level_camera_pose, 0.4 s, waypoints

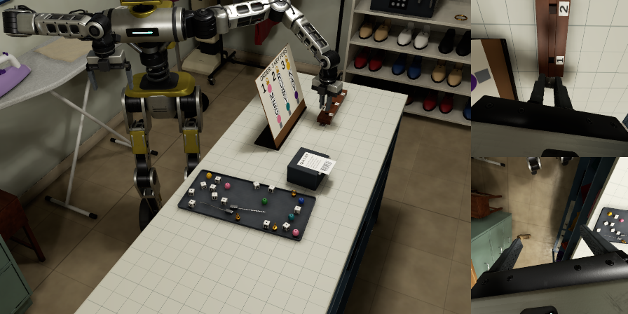R -437 781 1320, 0 100 0, 100 0 -2, 110. L 323 1039 1540, 1 100 1, 78 0 -63, 17. Base. Camera 1113, -2 64 77, 100 4 0
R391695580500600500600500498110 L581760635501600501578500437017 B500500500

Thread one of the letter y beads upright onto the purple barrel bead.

L593751657513597523588500452010
